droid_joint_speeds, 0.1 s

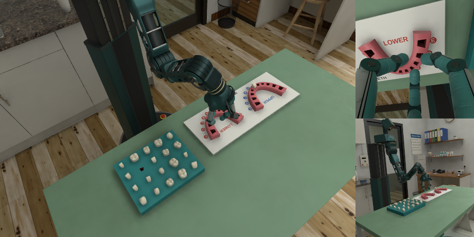R joints 23 21 106 31 -100 143, 487 -111 101, -5 3 -100, -89 -46 3, 24, tips 0 -20 152, 17 10 152, -17 10 153. Torso joints 716. Base. Camera 702 -605 776, -39 48 -78, 83 56 -7

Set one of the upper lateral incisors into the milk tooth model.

[0.64, 0.03, -0.05, 0.08, -0.06, -0.15, 0.84, 0.000, 0.000, 0.000, 0.000, 0.000, 0.000, 0.000, 0.000, 0.000, 0.000, 0.000, 0.000, 0.00]
